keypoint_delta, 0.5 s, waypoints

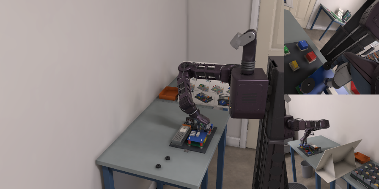R 297 926 1525, 0 100 0, 98 0 -18, 19, tips 13 19 104, 12 63 105, 6 37 62, -8 34 55, -18 33 49. Base. Camera 992, -2 41 91, 100 5 0

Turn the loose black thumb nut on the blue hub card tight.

R514500495504501499495501501t501501500i501496500m500500500r500500500l500500499 B500500500
